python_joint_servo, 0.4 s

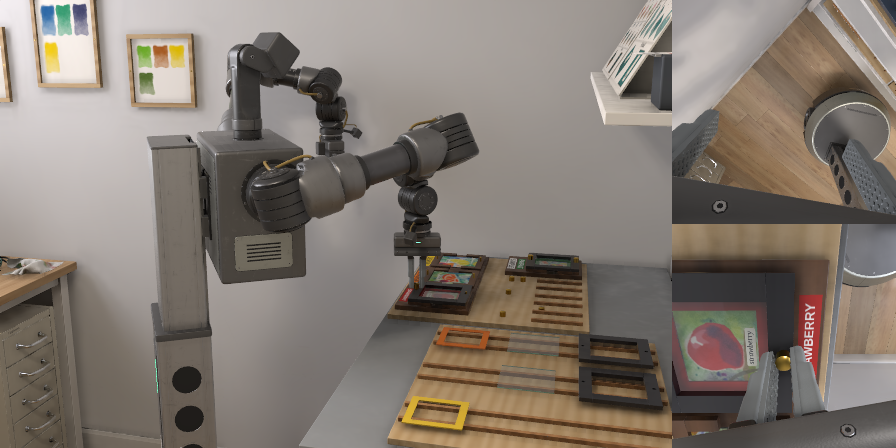R joints 105 -5 -111 97 -66 12 121, 453 26 57, 0 0 -100, -95 32 0, 13. L joints -10 125 10 116 -71 29 127, 377 515 230, 0 0 -100, 0 -100 0, 110. Torso joints 719. Base. Camera -221 -1693 650, 26 94 -23, 96 -27 -1
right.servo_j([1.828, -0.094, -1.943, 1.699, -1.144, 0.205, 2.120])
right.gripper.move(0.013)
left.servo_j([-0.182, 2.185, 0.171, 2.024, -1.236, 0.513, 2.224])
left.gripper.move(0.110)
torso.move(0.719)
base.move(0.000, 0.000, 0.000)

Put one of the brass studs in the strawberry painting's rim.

right.servo_j([1.824, -0.094, -1.946, 1.697, -1.142, 0.201, 2.118])
right.gripper.move(0.000)
